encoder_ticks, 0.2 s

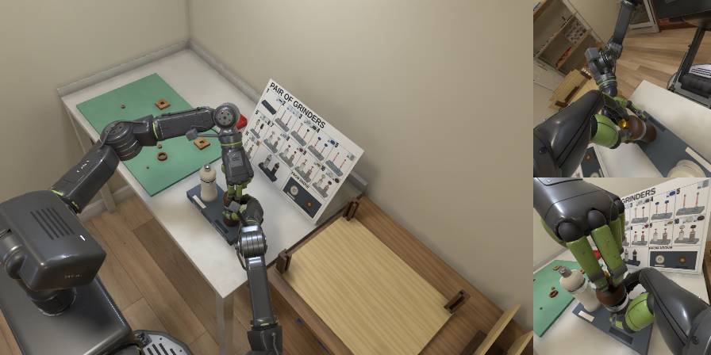R joints 53 20 -53 100 -130 54 -108, 519 93 109, -12 78 -61, 99 15 0, 41, tips 16 17 124, 24 73 126, 6 73 125, -10 43 56, -22 42 51. L joints 94 27 -77 65 122 -93 -68, 517 101 182, -1 1 -100, 36 93 0, 12, tips 15 -32 124, 24 -58 126, 7 -60 125, -10 -42 56, -22 -42 51. Torso joints 321. Base. Camera 82 -448 1113, 46 44 -78, 75 -66 7
2652,2276,1450,3185,572,2661,817,41,16,17,124,24,73,126,6,73,125,-10,43,56,-22,42,51,3117,2357,1176,2784,3433,989,1279,12,15,-32,124,24,-58,126,7,-60,125,-10,-42,56,-22,-42,51,321,0,0,2048

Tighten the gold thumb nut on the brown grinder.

2652,2276,1450,3185,572,2661,817,26,18,49,115,22,59,122,6,56,119,-11,42,56,-21,41,52,3116,2368,1177,2802,3426,1008,1302,0,16,-42,121,23,-52,124,6,-55,123,-11,-42,56,-21,-42,51,321,0,0,2048
